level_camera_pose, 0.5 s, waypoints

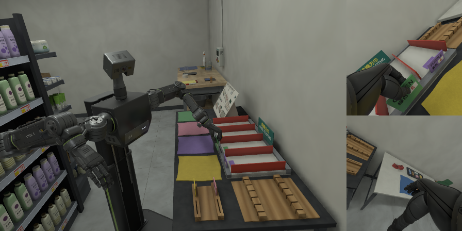R -272 405 557, 0 100 0, 85 0 -52, 81, tips 13 -10 103, 18 89 104, 3 90 105, -11 90 102, -24 88 86. L 210 677 1213, 3 99 -14, -97 7 24, 0, tips 13 -34 104, 17 -46 106, 4 -43 105, -11 -39 102, -23 -40 91. Base. Camera 782, -4 37 93, 100 10 0
R432601389500600500585500448081t500500500i500500500m500500500r500500500l500500500 L552669553503599486403507524000t500500500i500500500m500500500r500500500l500500500 B500500500

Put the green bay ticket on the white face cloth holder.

L559675559504599486403507524000t499472485i499522489m500506497r501505497
